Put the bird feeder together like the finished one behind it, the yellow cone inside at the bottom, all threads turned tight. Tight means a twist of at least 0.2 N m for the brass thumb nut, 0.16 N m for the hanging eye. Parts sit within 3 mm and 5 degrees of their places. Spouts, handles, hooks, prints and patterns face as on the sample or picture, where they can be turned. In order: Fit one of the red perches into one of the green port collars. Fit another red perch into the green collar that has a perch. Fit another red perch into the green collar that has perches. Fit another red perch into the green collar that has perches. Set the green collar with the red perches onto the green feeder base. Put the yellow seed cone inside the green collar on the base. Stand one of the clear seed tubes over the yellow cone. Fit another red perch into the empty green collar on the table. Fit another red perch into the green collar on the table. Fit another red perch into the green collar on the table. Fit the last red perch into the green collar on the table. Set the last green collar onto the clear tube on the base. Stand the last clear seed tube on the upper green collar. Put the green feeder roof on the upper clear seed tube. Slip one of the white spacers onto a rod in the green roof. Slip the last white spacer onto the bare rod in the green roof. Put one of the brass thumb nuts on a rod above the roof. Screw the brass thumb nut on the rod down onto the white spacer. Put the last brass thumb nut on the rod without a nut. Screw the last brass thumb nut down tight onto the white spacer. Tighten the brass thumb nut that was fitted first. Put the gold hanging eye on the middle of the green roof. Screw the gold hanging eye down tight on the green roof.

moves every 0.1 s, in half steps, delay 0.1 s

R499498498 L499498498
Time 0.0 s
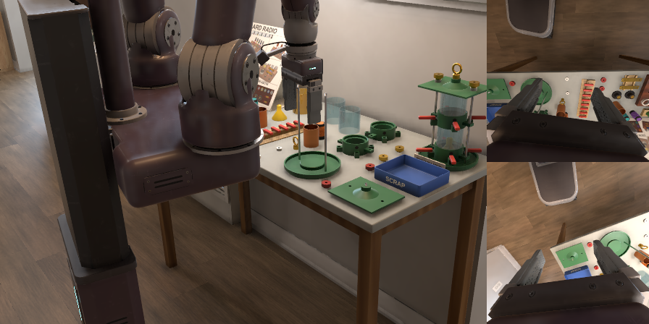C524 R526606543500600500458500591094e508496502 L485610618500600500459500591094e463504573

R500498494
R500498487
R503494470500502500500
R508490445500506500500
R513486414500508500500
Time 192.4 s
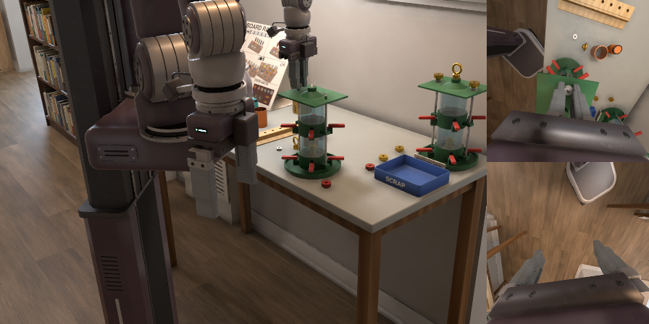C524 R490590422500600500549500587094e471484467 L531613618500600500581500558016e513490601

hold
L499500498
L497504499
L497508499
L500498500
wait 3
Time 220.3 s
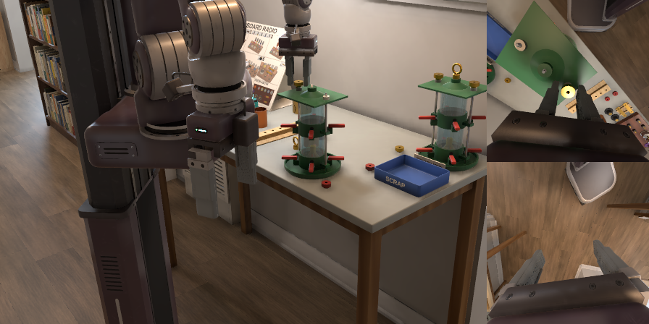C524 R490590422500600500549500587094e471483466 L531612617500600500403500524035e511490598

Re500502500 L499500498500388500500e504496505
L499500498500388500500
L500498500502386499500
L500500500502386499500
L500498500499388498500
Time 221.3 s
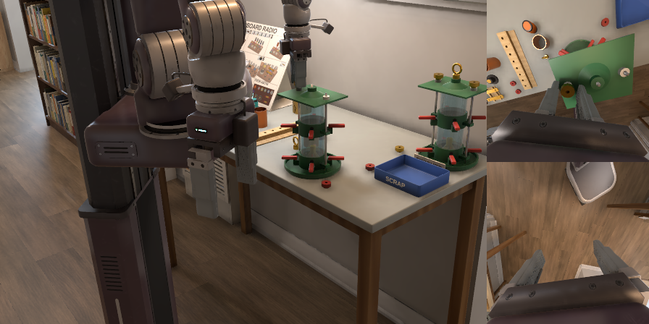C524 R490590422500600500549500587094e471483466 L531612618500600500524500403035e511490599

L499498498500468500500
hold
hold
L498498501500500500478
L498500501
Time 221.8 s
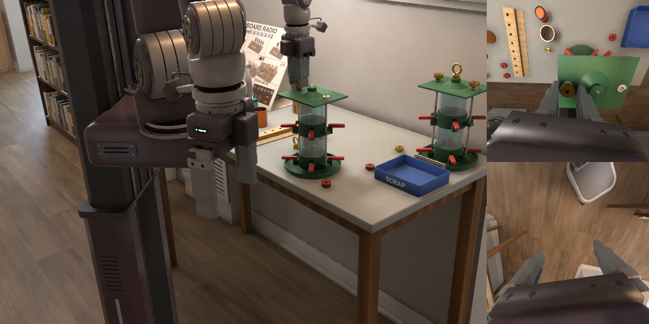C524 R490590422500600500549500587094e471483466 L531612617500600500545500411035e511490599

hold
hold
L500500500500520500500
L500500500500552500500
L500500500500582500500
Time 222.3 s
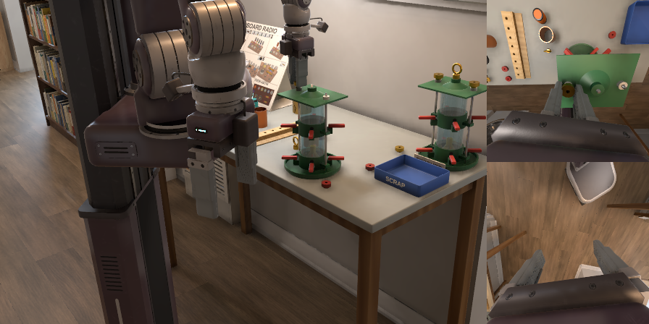C524 R489590422500600500549500587094e471483466 L531612618500600500540500409025e511490599

L499500498500600500500
L499500498500610500500
L499500498500612500500
L499500498500612500500
L499500498500612500500
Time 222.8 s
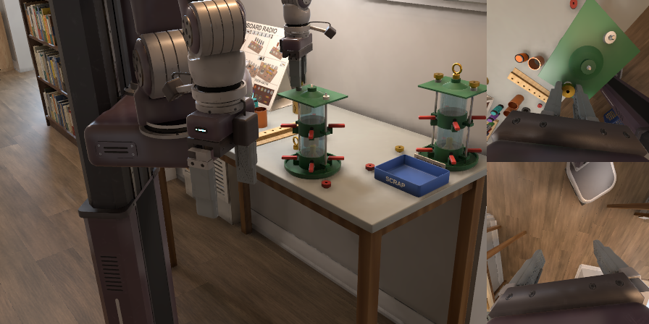C524 R489590422500600500549500587094e471483466 L531612618500600500445500417025e511490599

L499500498500612500500
L499500498500614500500
L499500498500614500500
L499500498500612500500
L499500498500612500500
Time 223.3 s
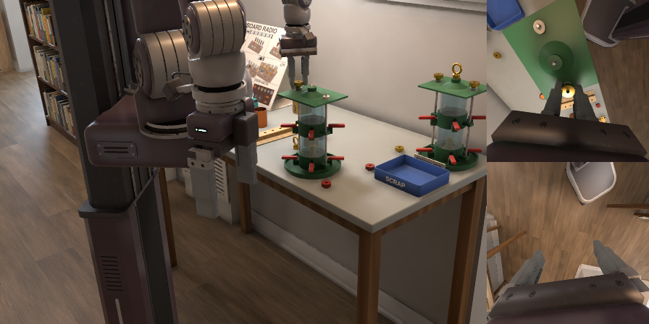C524 R490590422500600500549500587094e471483466 L531612618500600500400500506025e511490598

L499500498500612500500
L499500498500614500500
L499500498500614500500
L499500498500612500500
L499502498500612500500
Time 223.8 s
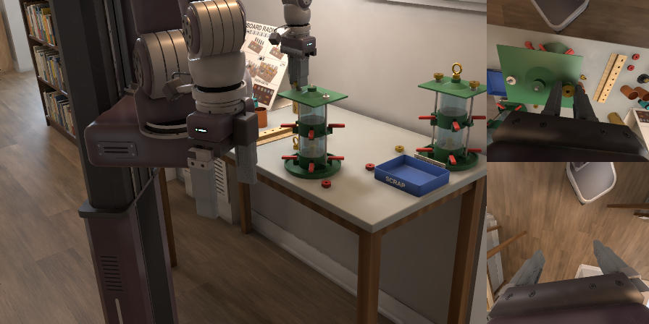C524 R490590422500600500549500587094e471483466 L531612618500600500455500589025e511490598

L499502498500612500500
L497502499500612500500
L497502499500614500500
L497502499500614500500
L497502499500612500500
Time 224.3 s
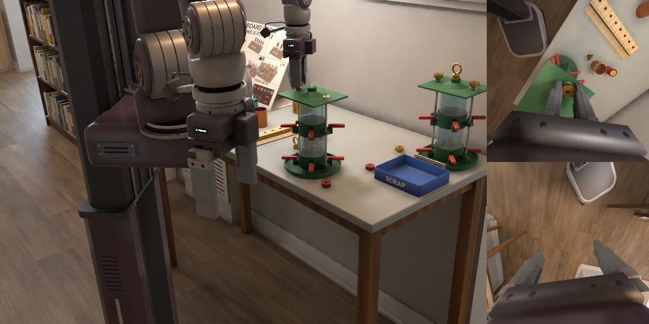C524 R490590422500600500549500587094e471483466 L531612618500600500554500584025e510490598

L499502498500612500500
L499502498501612502500
L500502500500612500500
L500502500500608500500
L500502500500596500500
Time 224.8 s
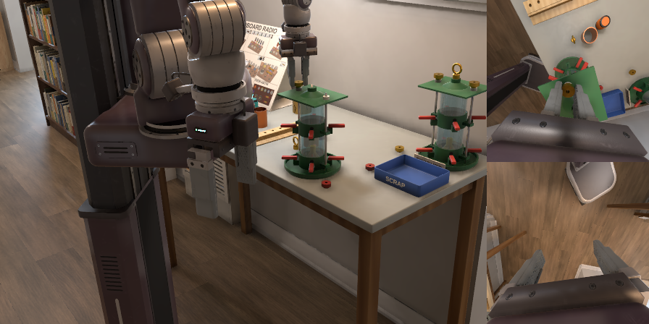C524 R489590422500600500549500587094e471483466 L531612618500600500600500496025e511490598

L500502500500568500500
L500502500500532500500
hold
hold
L500500500500500500500
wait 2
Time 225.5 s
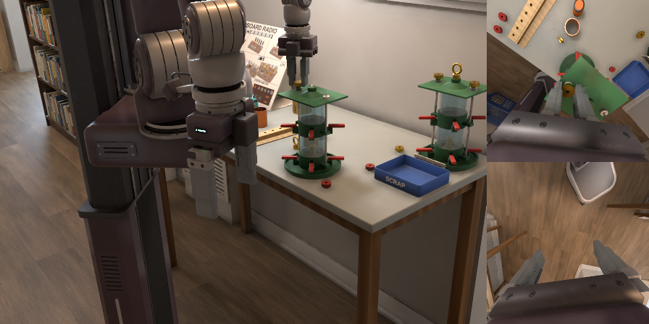C524 R489590422500600500549500587094e471483466 L531612618500600500590500457025e510490598

hold
L500498500500500500500
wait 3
L500498500500500500510
L500500500
L500500500500498500500
L499500498500476500500
L499500498500444500500
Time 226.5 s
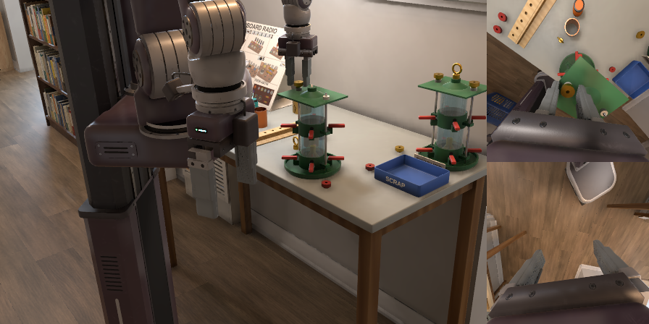C524 R490590422500600500549500587094e471483466 L531612618500600500590500457035e511490598

L498500501500416500500
L498498501500398500500
L500498500500390500500
L500498500500388500500
L500500500500388500500
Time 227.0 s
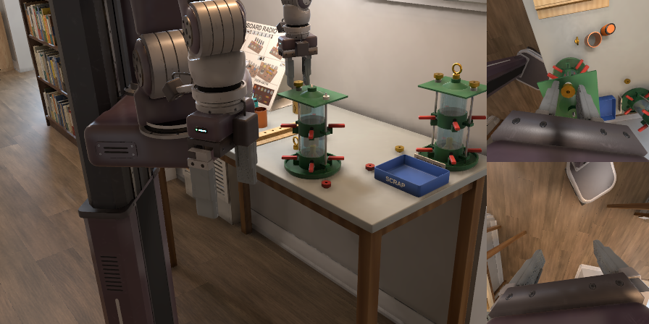C524 R490590422500600500549500587094e471483466 L531612618500600500595500532035e510490598

L500500500500388500500
L499500498500386500500
L499498498500386500500
L500498500500388500500
L498498501500388500500
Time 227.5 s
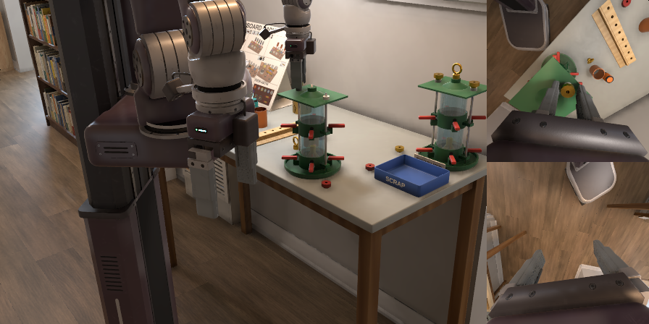C524 R490590422500600500549500587094e471483466 L531612618500600500530500595035e510491598

L497500499500388500500
L499500498500388500500
L500500500499386498500
L500498500499386498500
L500498500500388500500
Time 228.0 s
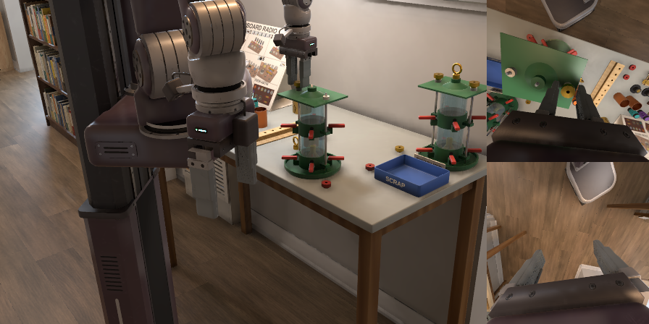C524 R490590422500600500549500587094e471483466 L531612618500600500426500567035e510491598

L500498500500388500500
L500500500500388500500
L500500500499386498500
L500500500499388498500
L499498498500388500500
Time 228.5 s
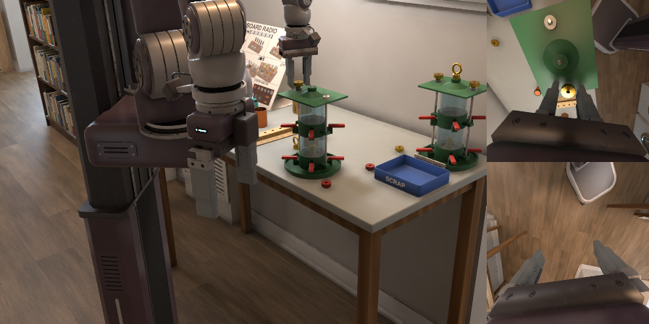C524 R490590422500600500549500587094e471483466 L531612618500600500405500469035e510491598

L499498498500388500500
L500498500500388500500
L498498501500386500500
L500500500500386500500
L500500500500394500500
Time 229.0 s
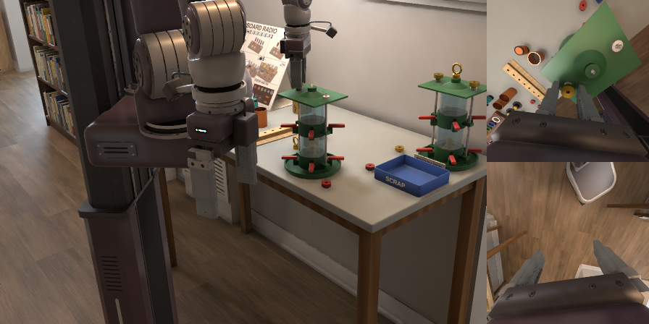C524 R490590422500600500549500587094e471483466 L531612618500600500478500402035e510491598

L500498500500408500500
L497498499502436499500
L497500499502470499500
hold
L500498500500500500478
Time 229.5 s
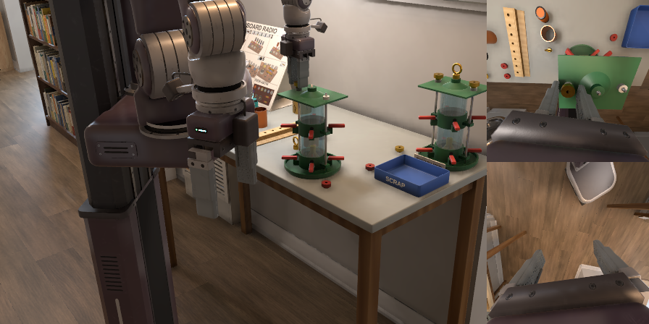C524 R490590422500600500549500587094e471483466 L531612618500600500546500411035e510491598

hold
L500500500
hold
hold
L500500500500522500500
L500500500500556500500
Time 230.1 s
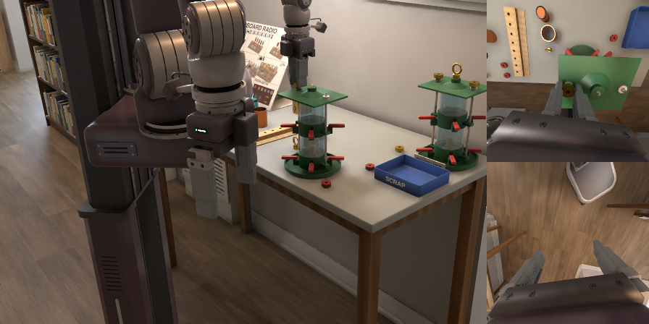C524 R489590422500600500549500587094e471483466 L531612618500600500546500411023e510491598

L500500500500586500500
L500500500500602500500
L500500500500610500500
L500500500500612500500
L500500500500612500500
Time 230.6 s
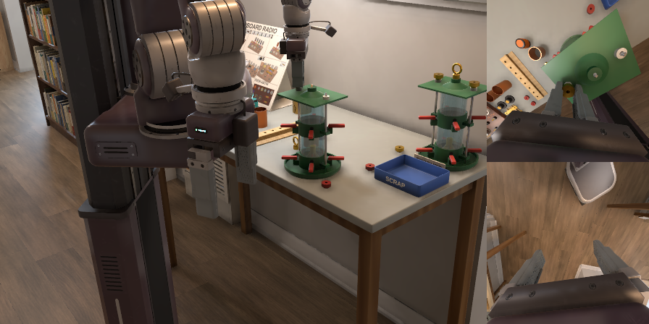C524 R489590422500600500549500587094e471483466 L531612618500600500471500404023e510491598

L500500500500612500500
L500500500500614500500
L500500500500614500500
L500500500500612500500e505500503
L500500500500612500500
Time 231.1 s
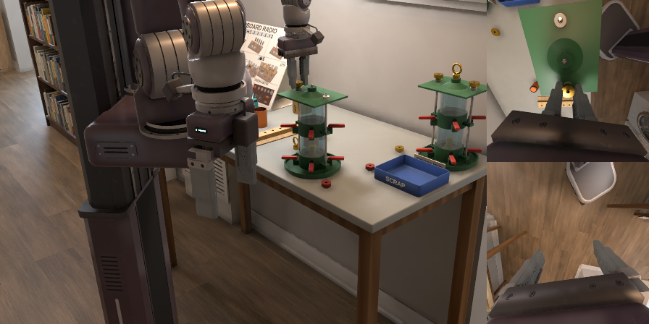C524 R489590422500600500549500587094e471483466 L531612618500600500406500467023e510491598

L500500500500614500500
L499500498500614500500
L499500498502614499500
L500500500502612499500
L500500500500612500500
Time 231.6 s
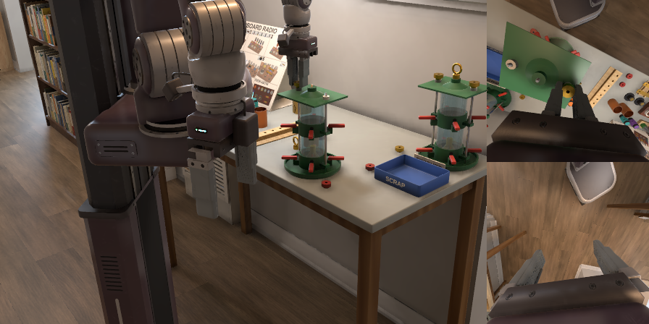C524 R490590422500600500549500587094e471482465 L531612618500600500431500572023e510491598

L500500500501612502500
L500500500500614500500
L500500500500614500500
L500500500500612500500
L500500500500612500500
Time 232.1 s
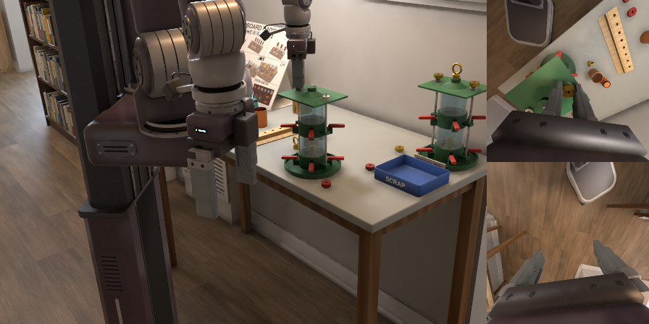C524 R489590422500600500549500587094e471482465 L531612618500600500528500596023e510491598

L500500500500612500500
L500500500500612500500
L500500500500612500500
L500500500500614500500
L500500500500606500500
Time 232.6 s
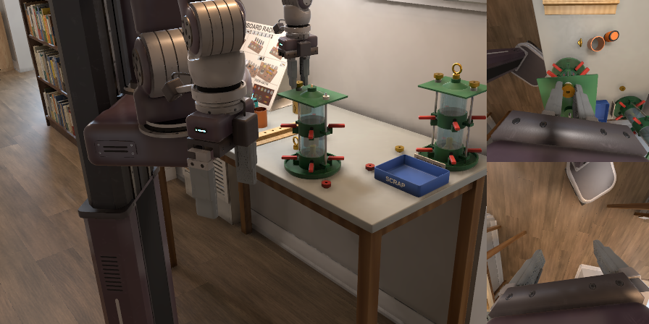C524 R489590422500600500549500587094e471482465 L531612618500600500597500525023e510491598

L500500500500594500500
L500500500500566500500
L500500500500530500500
hold
hold
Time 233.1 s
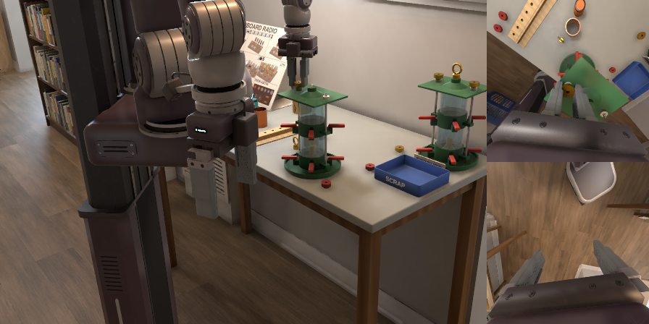C524 R489590422500600500549500587094e471482465 L531612618500600500590500457023e510491598

L500500500500500500512
hold
hold
hold
L500498500500492500500
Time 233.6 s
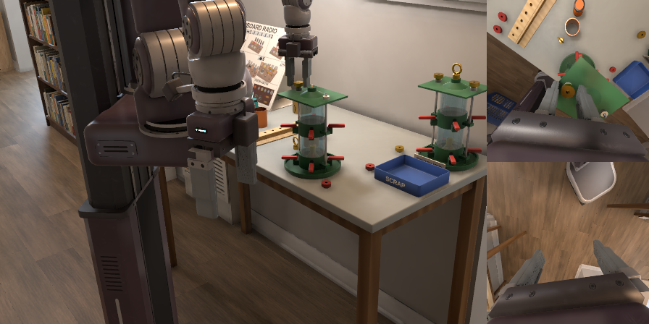C524 R490590422500600500549500587094e471482465 L531612618500600500590500457035e510491598

L500498500500462500500
L500498500500428500500
L500500500500404500500
L500500500502394499500
L497498499502388499500
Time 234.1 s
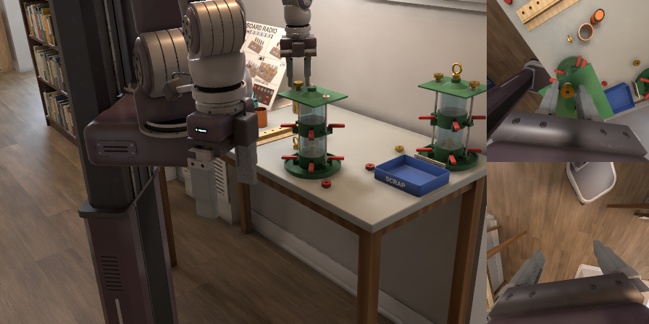C524 R490590422500600500549500587094e471482465 L531612618500600500600500502035e510491598

L497498499500388500500
L500498500500388500500
Re500502500 L500498500500388500500e506498505
L500498500500386500500
L500500500500386500500
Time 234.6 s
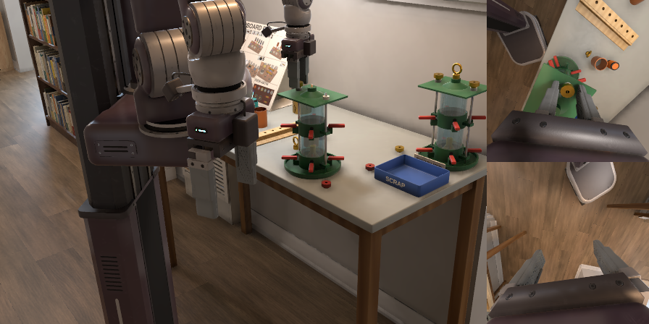C524 R489590422500600500549500587094e471482466 L531612618500600500550500587035e510491598

L500500500500388500500
L499498498500388500500
L499498498499388498500
L500498500499388498500
L500500500500386500500
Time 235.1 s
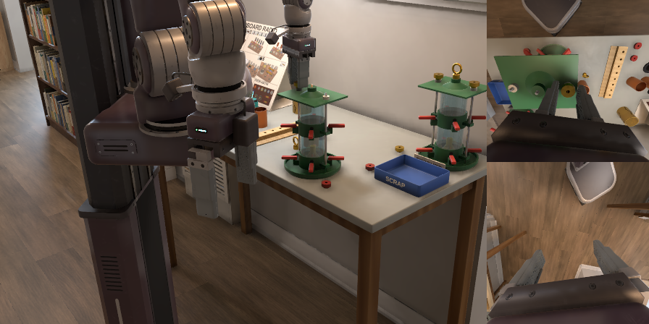C524 R490590422500600500549500587094e471482466 L531612618499600500459500591035e511491598

L500500500500386500500
L500498500500388500500
L500498500500388500500
L499498498500388500500
L499498498500388500500
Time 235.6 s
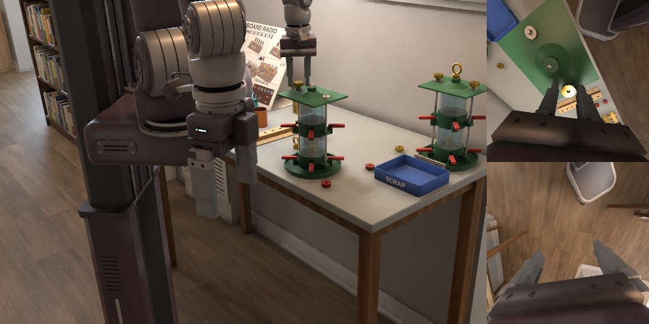C524 R490590422500600500549500587094e471482466 L531612618500600500400500501035e511491598

L500498500500388500500
L500500500500386500500
L497500499500386500500
L497498499500388500500
L500498500502388499500
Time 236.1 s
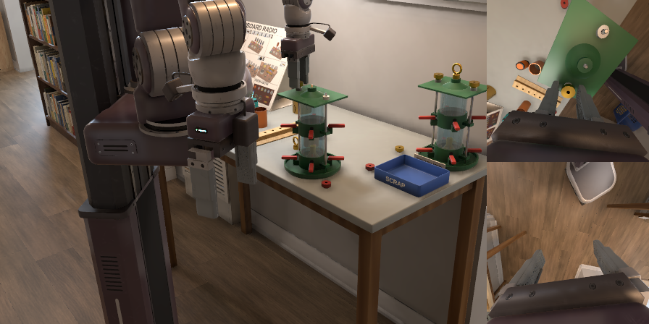C524 R490590422500600500549500587094e471482466 L531612618500600499449499414035e510491598

L500498500502390499500
L500498500500400500500
L500498500500418500500
L500500500500452500500
hold
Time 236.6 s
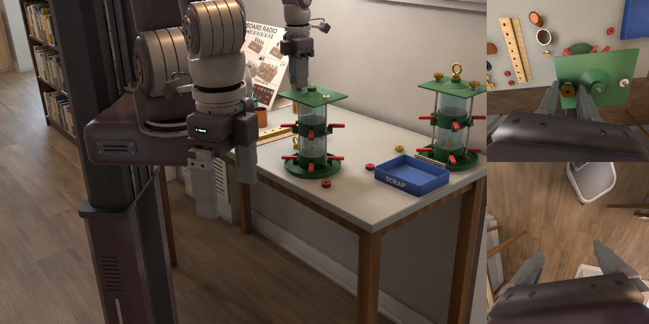C524 R490590422500600500549500587094e471482466 L531612618500600500539500408035e510491598

hold
L500498500500500500478
hold
L499500498
hold
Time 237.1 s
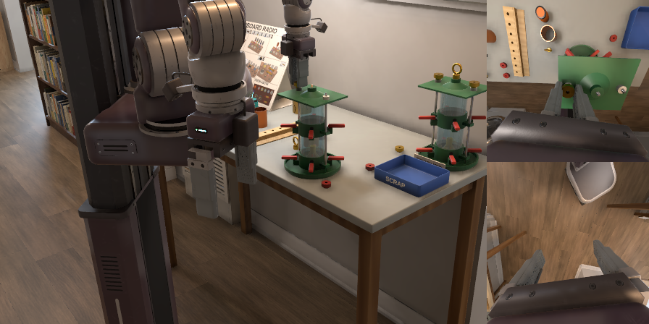C524 R490590422500600500549500587094e471482466 L531612618500600500546500411024e510491598

L499500498500508500500
L499500498500540500500
L499500498500572500500
L500500500500594500500
L498500501500606500500
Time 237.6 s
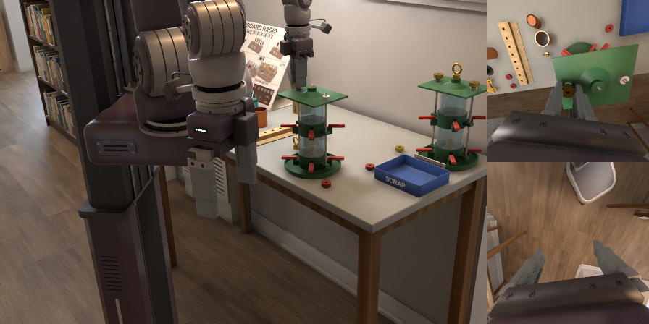C524 R490590422500600500549500587094e471482466 L531612618500600500520500402023e510491598

L498500501500612500500
L498500501500614500500
L498500501500614500500
L498500501500612500500
L499500503500612500500
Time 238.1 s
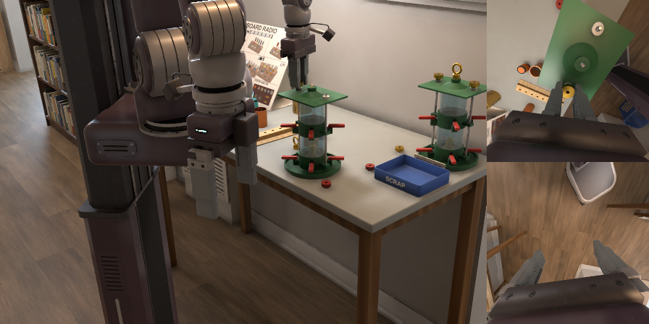C524 R490590422500600500549500587094e471482466 L531612617500600500427500432023e510491598

L501500502500612500500
L501500502500612500500
L501500502500614500500
L501500502500614500500
L501500502500612500500
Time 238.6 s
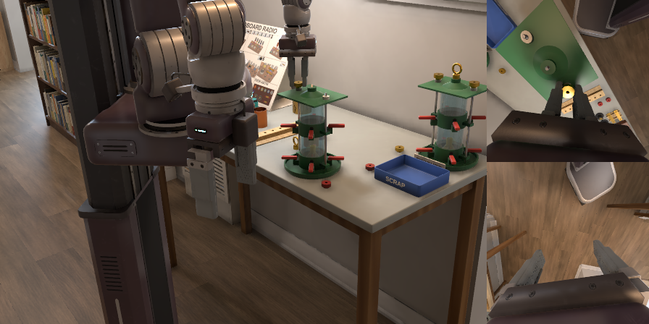C524 R489590422500600500549500587094e471482466 L531612617500600500404500528023e510491598

L501500502500612500500
L503500501500614500500
L503500501500614500500
L503500501500612500500
L502500499500612500500
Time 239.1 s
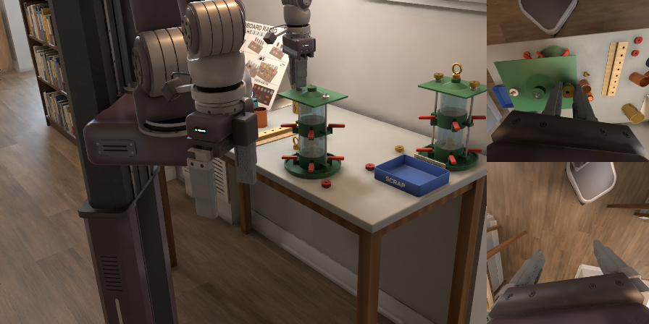C524 R489590422500600500549500587094e471482466 L531612618500600500476500597023e510491598

L502500499500612500500
L502500499500614500500
L501500497500614500500
L501500497500614500500
L501500497500612500500
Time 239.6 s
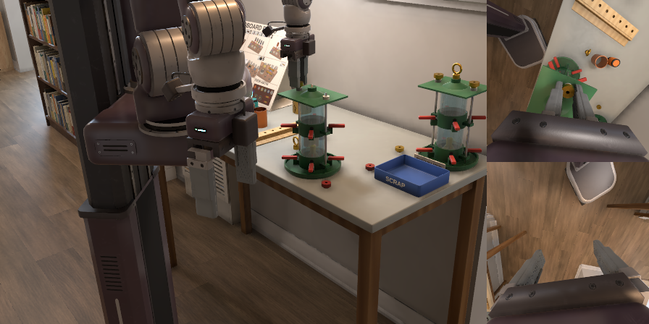C524 R489590422500600500549500587094e471482466 L531612618500600500572500570023e510491598

L501500497500612500500
L501500497500610500500
L499500496500600500500
L499500496500582500500
L499500496500548500500
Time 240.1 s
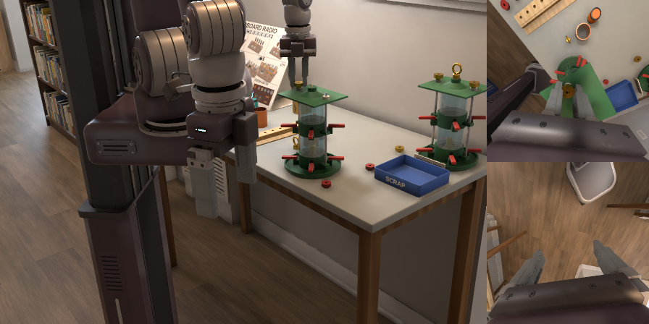C524 R489590422500600500549500587094e471482466 L531612618500600500597500477023e510491598

L499500496500518500500
hold
hold
L499500496500498500512
hold
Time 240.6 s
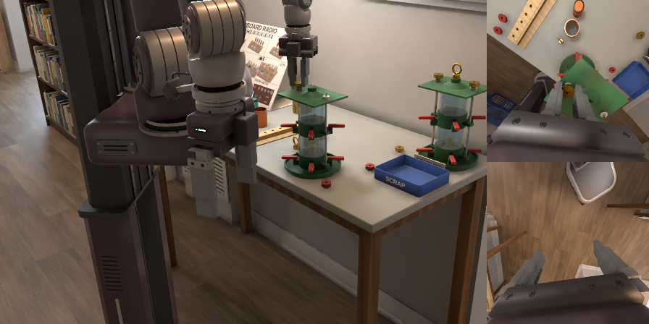C524 R489590422500600500549500587094e471482466 L531612618500600500590500456023e510491598

L499500498
hold
hold
L500494500
L500486500
L497468499
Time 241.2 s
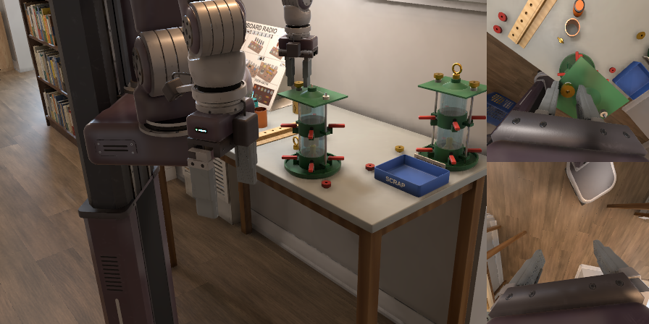C524 R490590422500600500549500587094e471482466 L531612618500600500590500457035e510491598

L500456500
L509454501500496500500
L524464503500488500500
L549488510498474501500
L576510516496462501500
